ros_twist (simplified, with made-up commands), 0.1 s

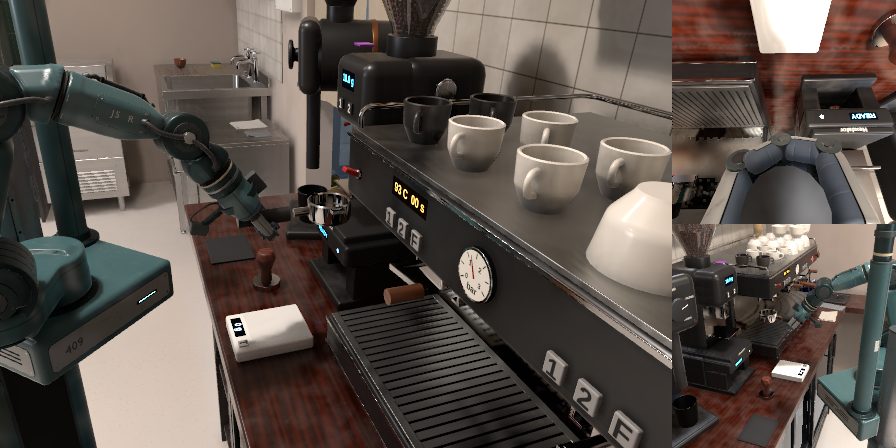R 381 186 118, 41 43 -80, -73 68 -1, 0, tips 0 13 98, 10 -15 82, -10 -17 83. Camera 773 -466 501, -37 83 -42, 91 42 3

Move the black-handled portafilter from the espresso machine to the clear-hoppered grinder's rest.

twist: {linear: {x: -0.168, y: 0.167, z: 0.003}, angular: {x: 0.00, y: 0.00, z: 0.00}}
gripper: {position: 0.001}
thumb: {thumb_x: 0.000, thumb_y: 0.000, thumb_z: 0.000}
index: {index_x: 0.000, index_y: 0.000, index_z: 0.000}
middle: {middle_x: 0.000, middle_y: 0.000, middle_z: 0.000}
